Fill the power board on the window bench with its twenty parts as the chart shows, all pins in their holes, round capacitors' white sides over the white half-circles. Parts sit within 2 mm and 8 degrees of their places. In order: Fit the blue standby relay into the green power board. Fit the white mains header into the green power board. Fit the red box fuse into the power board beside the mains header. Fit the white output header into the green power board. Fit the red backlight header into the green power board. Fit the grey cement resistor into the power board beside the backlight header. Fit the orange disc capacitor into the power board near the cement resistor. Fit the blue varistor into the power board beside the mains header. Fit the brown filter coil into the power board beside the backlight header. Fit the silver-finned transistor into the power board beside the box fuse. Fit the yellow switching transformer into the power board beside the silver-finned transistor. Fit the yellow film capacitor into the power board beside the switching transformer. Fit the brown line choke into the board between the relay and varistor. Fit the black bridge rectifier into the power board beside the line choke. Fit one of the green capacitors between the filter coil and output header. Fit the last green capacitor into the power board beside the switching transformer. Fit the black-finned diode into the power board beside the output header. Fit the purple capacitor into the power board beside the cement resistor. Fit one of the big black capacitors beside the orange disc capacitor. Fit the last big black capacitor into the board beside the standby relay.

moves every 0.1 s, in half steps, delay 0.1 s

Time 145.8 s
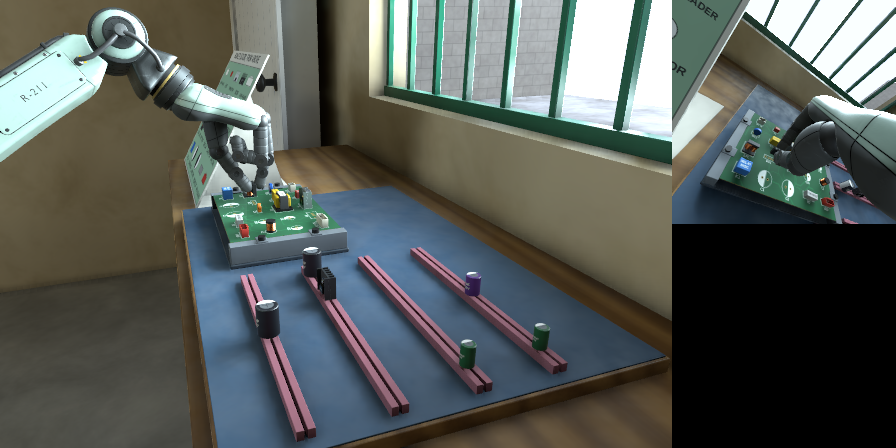C520 R465553438516598507596483521000t520546648i522567650m508553578r487550569e370533367

R500502500502500500500
hold
R500500498
hold
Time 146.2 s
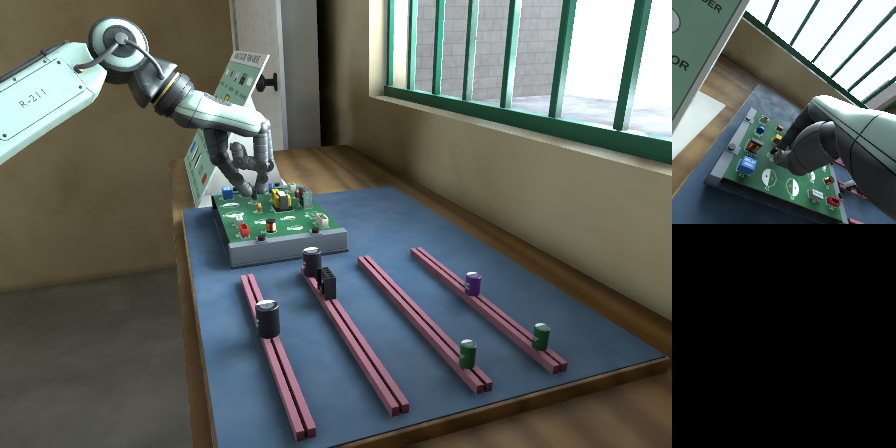C520 R465554439517598508596482521000t520546648i522567650m508553578r487550569e370533367

R498502500
R498504500
R500506500
R500506500
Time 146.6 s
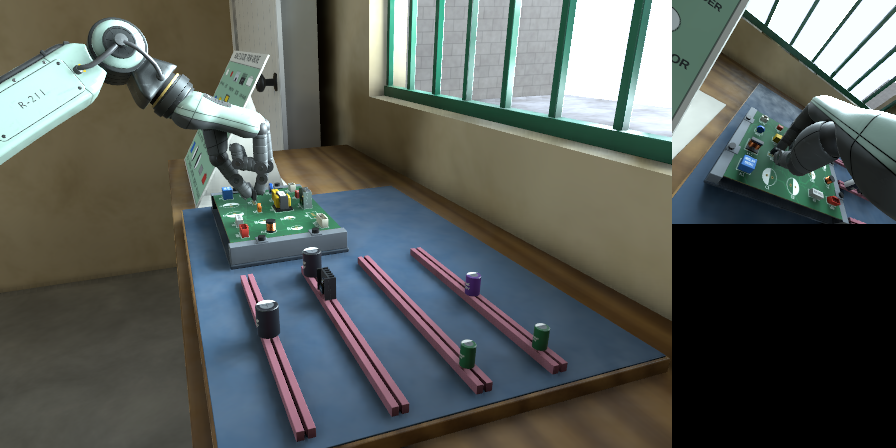C520 R465555438517598508596482521000t520546648i522567650m508553578r487550569e369533367

R500504500
hold
hold
R500502500
R500504500t501504499i501495499r500501500
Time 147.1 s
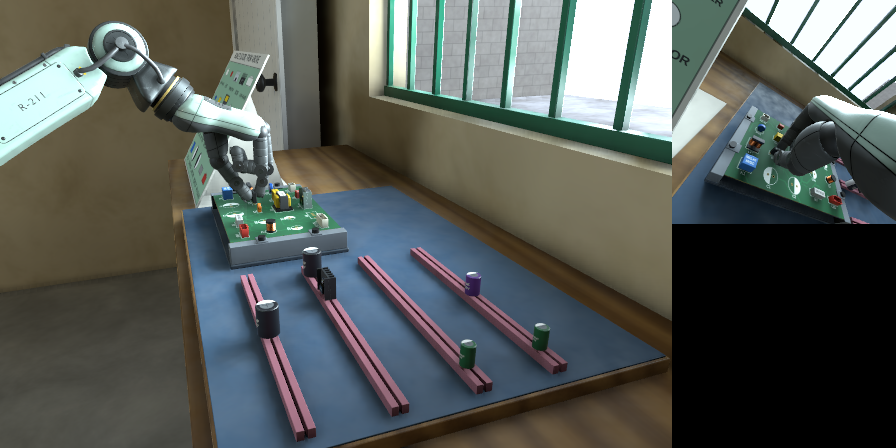C520 R465555438517598508596482521000t520546648i522567650m508553578r487550569e369533366

Rt500501500i500498500r500501500
Rt500499500i500501500r500499500
Rr500499500
Rt500499500
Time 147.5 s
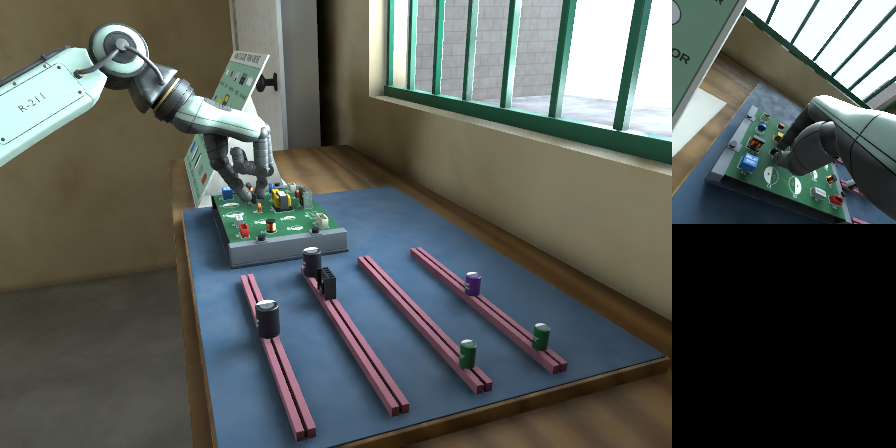C520 R465556438517598508596482521000t520544649i522567650m508553578r487550570e369533366

Ri500501500
Rt500498500i499503500
Rt500497500
hold
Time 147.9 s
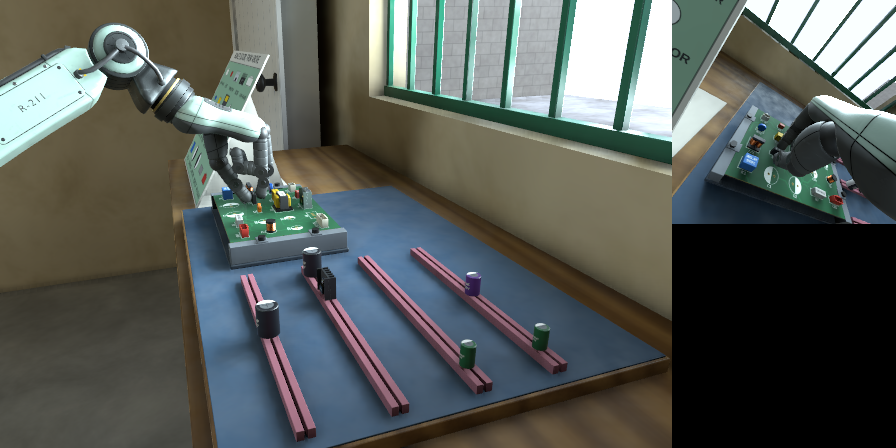C520 R465556438517598508596482521000t520543648i521569650m508553578r487550569e369533366

Rt500499500i500501500
hold
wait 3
R503478496
R508458489500506500500t501498500i500501500
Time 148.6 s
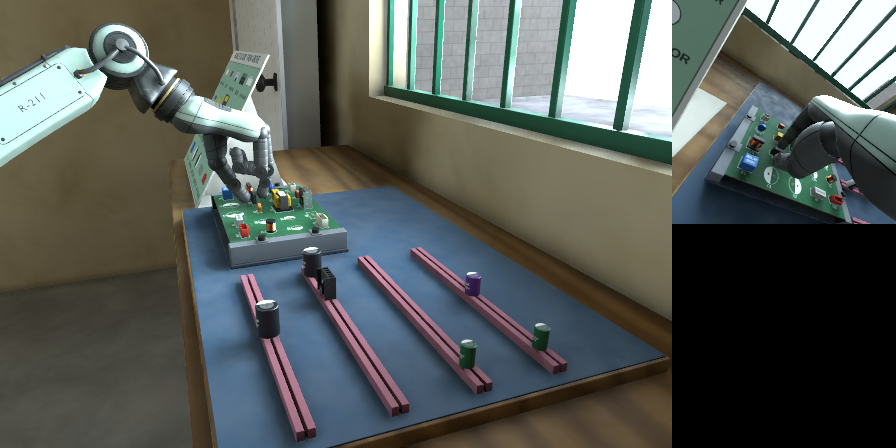C520 R465554438517598508596482521001t519542648i521570650m508553578r487550569e369533367

R526460461500522502500t500495500i499505500m500500502r500499504
R544474430499536504500t500492500i499508500m500501505r500499507
R559484409499546504500m500500505r500499507
R565494398497552504500r500500506
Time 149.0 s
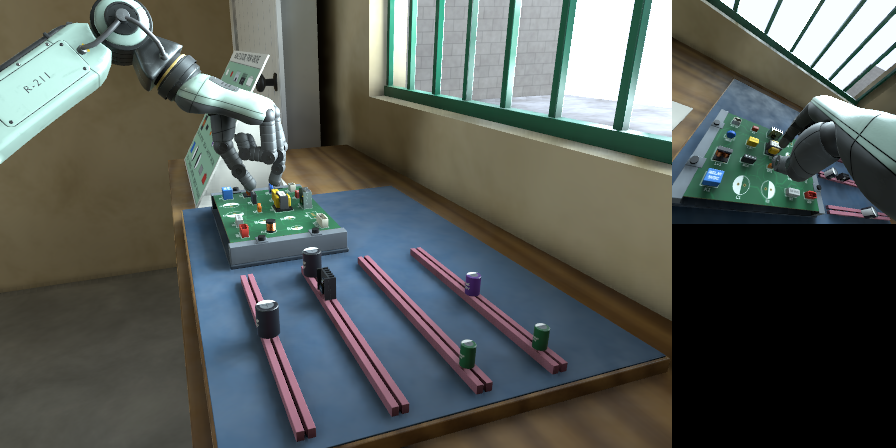C520 R473548424516599504599484497011t519535648i521577650m508554583r487549576e374532369

R568498394497554504500m500500503
R568500394498556502500
R570500395498556502500m500500503r500500501
R570500395497554504500m500500503
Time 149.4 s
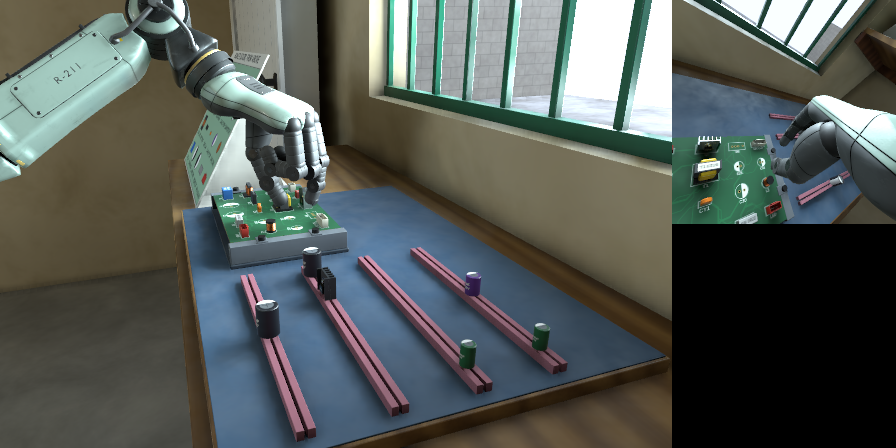C520 R488548401513599498590487458013t520534648i521579650m508553586r487549579e384530371

R570500395499554504500
R568500392500556502500m500500502
R568498392500556502500
R568498394500554502500m500499502
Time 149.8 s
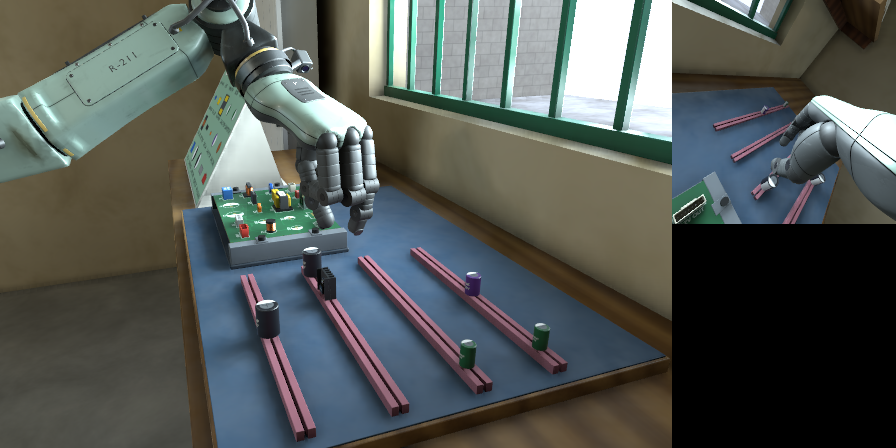C520 R503548378509599494565490425013t520534648i521579650m508553588r487549579e400524372

R570500393500554502500
R568500394500554502500
R562500404500550502500
R555502413500544502500
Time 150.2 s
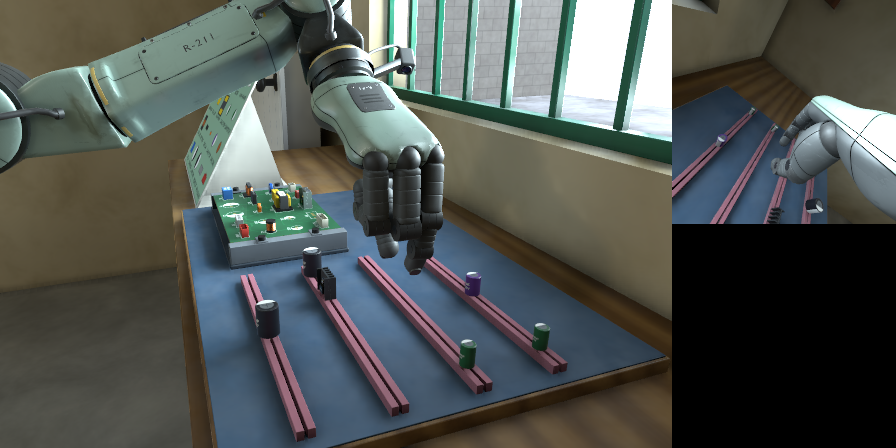C520 R517548356504600493532492405013t520534648i521579650m508552590r487549579e419513369

R547510424500538500500
R539520437502532500500
R529526456502522500500
R516530476500512498500
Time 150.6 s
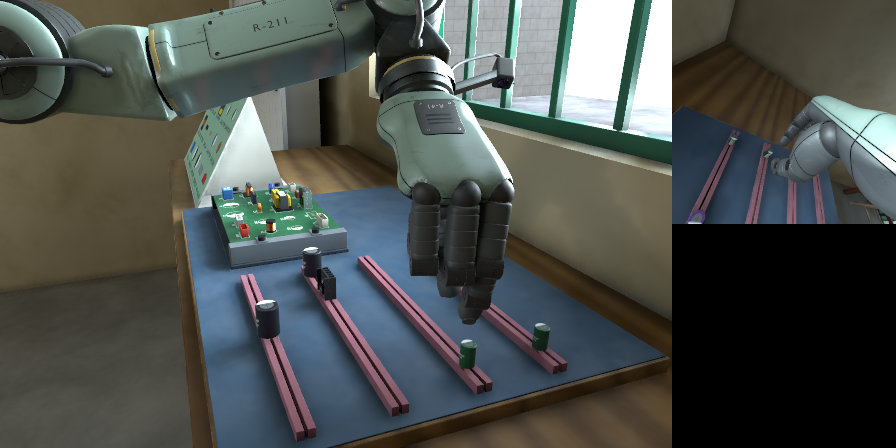C520 R525552342501600494508494401013t520534648i521579650m508552590r487549579e433501365

R505526491
hold
hold
R500500502500500500500
